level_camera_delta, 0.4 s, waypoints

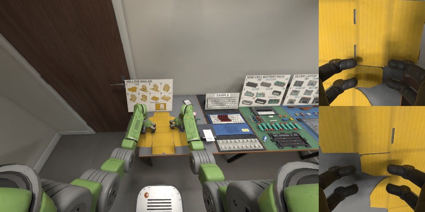R 145 793 457, -14 99 9, -99 -14 -4, 49, tips 18 -32 131, 18 32 131, -18 32 130, -18 -32 130. L -91 794 415, 14 98 -11, -99 14 -4, 48, tips 18 32 131, 18 -32 131, -18 -32 131, -18 32 131. Base. Camera 810, 0 75 66, 100 0 0

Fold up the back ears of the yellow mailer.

R489515498502500500501i500500500m500500500r500500500 L511515499501500500501t500500500i500500500m500500500r500500500 B500500500
